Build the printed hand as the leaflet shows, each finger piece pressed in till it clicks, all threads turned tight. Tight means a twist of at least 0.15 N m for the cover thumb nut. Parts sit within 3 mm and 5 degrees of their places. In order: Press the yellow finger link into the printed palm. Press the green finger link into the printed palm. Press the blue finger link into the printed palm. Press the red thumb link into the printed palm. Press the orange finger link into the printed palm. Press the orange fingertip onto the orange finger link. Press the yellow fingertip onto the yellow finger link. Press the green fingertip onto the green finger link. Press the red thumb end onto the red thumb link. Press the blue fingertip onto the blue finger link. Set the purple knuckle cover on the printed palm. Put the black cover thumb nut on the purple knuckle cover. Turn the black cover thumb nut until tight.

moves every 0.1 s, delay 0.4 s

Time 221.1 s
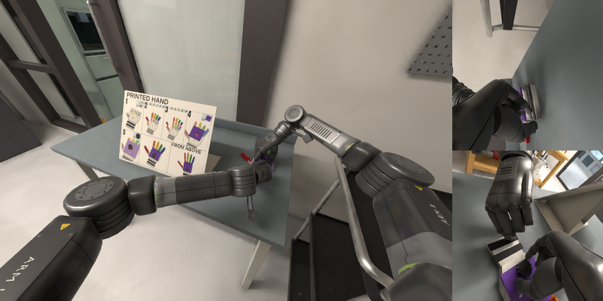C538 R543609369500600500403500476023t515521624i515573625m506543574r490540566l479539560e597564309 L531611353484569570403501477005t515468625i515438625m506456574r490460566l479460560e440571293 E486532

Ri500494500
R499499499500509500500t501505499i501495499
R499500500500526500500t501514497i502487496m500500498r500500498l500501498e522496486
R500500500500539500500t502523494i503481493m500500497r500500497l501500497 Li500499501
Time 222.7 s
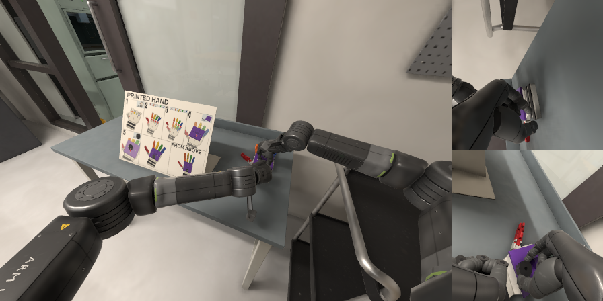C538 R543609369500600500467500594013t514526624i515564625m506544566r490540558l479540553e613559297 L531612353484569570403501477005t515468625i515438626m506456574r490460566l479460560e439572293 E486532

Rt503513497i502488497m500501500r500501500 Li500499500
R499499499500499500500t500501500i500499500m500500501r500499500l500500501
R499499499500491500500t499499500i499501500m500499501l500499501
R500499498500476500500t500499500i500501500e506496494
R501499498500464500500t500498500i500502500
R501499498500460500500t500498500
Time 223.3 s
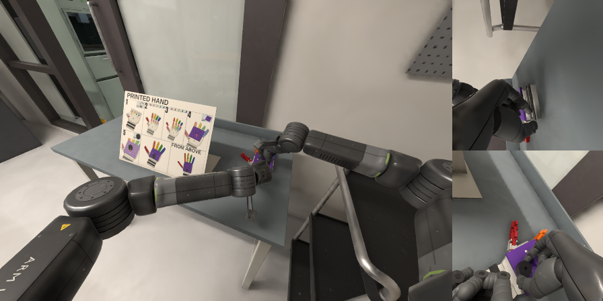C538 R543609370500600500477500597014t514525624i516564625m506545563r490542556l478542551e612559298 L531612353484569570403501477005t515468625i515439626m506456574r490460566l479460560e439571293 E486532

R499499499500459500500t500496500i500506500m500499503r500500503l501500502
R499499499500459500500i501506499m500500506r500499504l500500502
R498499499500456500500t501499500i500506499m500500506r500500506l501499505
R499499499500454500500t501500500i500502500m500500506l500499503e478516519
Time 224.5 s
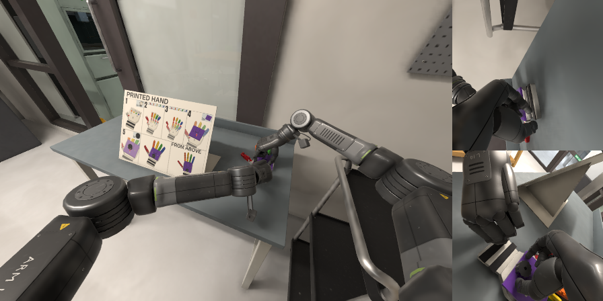C538 R543608369499600500400499509023t515520624i515574625m506543574r491540565l478540558e605563303 L531611353484569570403501477005t515468625i515438625m506456574r490460566l479460560e440571293 E486532

Li501499500
Rt500505500i500495500
Rt500504500i500495500
R499499499t500499500i500495500
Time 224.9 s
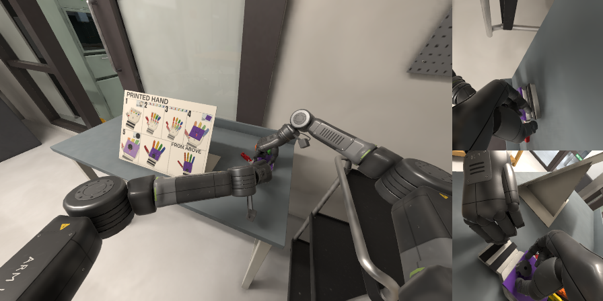C538 R543608369500600500400500509023t515520624i515573625m506543574r491540566l479539559e605563303 L531611353484569570403501477006t515468625i515438625m506456574r490460566l479460560e440571293 E486532

Rt500499500i500495500 Li500500501
R499499499500509500500t501509498i501493498m500500499
R500500499500526500500t501519495i502486495m500500497r499500497l500500498
R500500499500538500500t503526492i503480492
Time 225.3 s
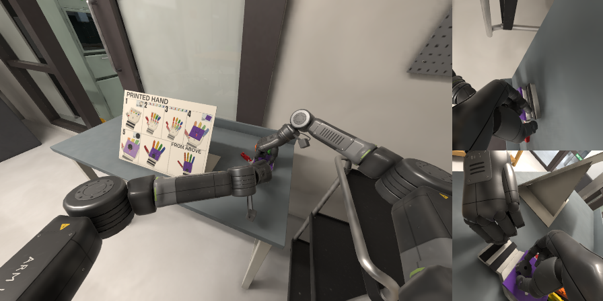C538 R543608369500600500400500509016t515525625i515568625m506543574r491540566l479539559e605563303 L531611353484569570403501477006t515468625i516438625m506456574r490460566l479460560e439571293 E486532

R499500499500543500500m500500497r500500497l501500497
R499500500500542500500i503479493m500500497r500500497
R499500500500541500500m500500497l501501497
R499500499500541500500t503523493m500500497r500500497
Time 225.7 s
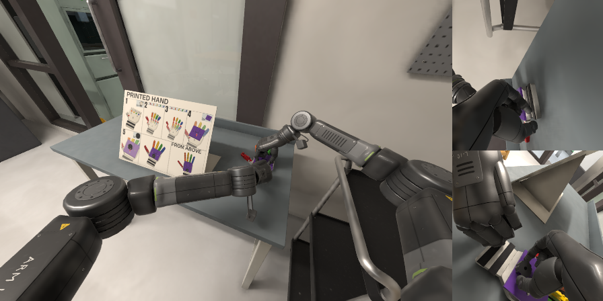C538 R543608369500600500403500525014t515526624i516565625m506543573r490540565l479539559e608563300 L531611353484569570403501477005t515468625i515438626m506456574r490460566l479460560e440571293 E486532

R499500499500542500500e496495504
R499499500500535500500t504523493m500500497r500501497l500500498
R499499500500520500500
Rm500500497r500501498l500500498
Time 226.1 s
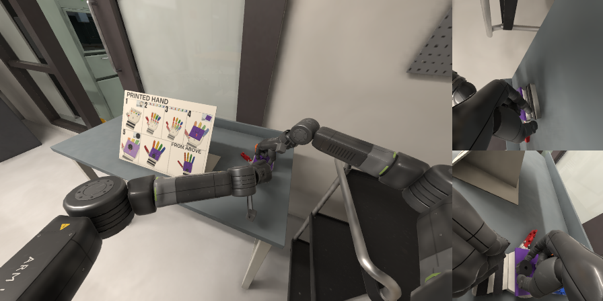C538 R543609369500600500435500576013t514527624i515565625m507544569r490540561l479539555e614561296 L531611353484569570403501477005t515468625i515438626m506456574r490460566l479460560e439571293 E486532

hold
Rm500501498r499501499l500501499
Rt502513497i502488497m500501500r500500499
Rt500501500i500499500m500500501r500500501l500500501
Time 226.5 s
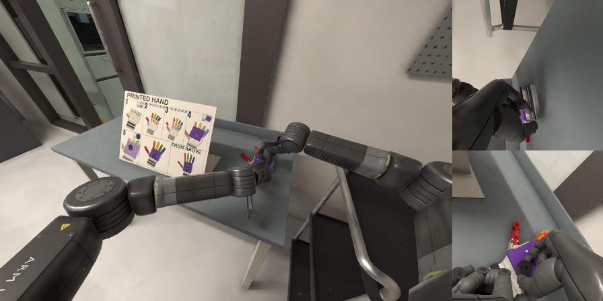C538 R543609369500600500476500597013t514527624i515565625m507544565r490541558l479540553e612560297 L531611353484569570403501477005t515468625i515438626m506456574r490460566l479460560e440571293 E486532

R499499499500492500500t500499500i500501500
R500499499500475500500t500499500i500501500r500500501
R501499499500463500500t500499500i500502500
R501499499500459500500t500498500i500502500 Li501500500
R499499499500458500500t500495500i500505500m500499503r500500502l500500502
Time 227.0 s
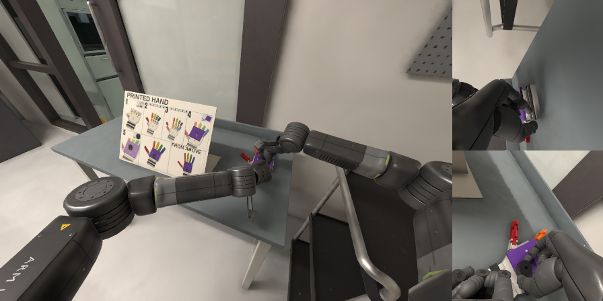C538 R543609369500600500477500597014t514526624i515566625m507544564r490541557l479541552e612560298 L531611353484569570403501477005t515468625i515438626m506456574r490460566l479460560e439571293 E486532

R499499499500457500500t501496500i501506500m500500506l501498503
R498499499500456500500m500500506r500497504l501498503
R499499499500454500500i500502500m499500506r500498504l501499503
R499499498501452500500e471504524
